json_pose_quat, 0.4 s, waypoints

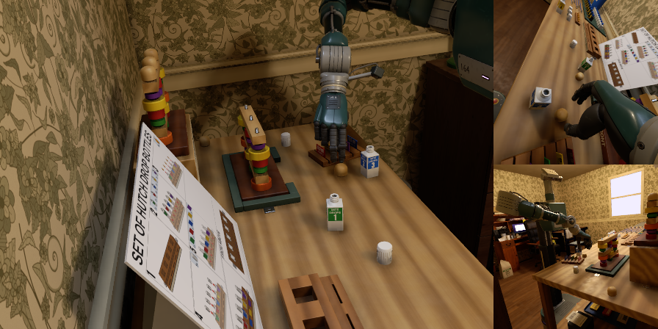R 390 -63 65, 2 0 -100, 36 93 1, 50, tips 15 14 125, 24 79 125, 6 79 125, -10 40 66, -21 39 59. Base. Camera 712 920 572, -9 -89 -45, -98 15 -10
{"arm": {"position": [0.390, -0.063, 0.065], "rotation": [0.008, 0.184, 0.983, 0.003], "gripper": 0.050, "thumb": [0.015, 0.014, 0.125], "index": [0.024, 0.079, 0.125], "middle": [0.006, 0.079, 0.125], "ring": [-0.010, 0.040, 0.066], "little": [-0.021, 0.039, 0.059]}, "base": [0.000, 0.000, 0.000]}

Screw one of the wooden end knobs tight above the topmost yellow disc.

{"arm": {"position": [0.385, -0.062, 0.049], "rotation": [0.007, 0.172, 0.985, 0.002], "thumb": [0.015, 0.016, 0.125], "middle": [0.006, 0.078, 0.125]}}
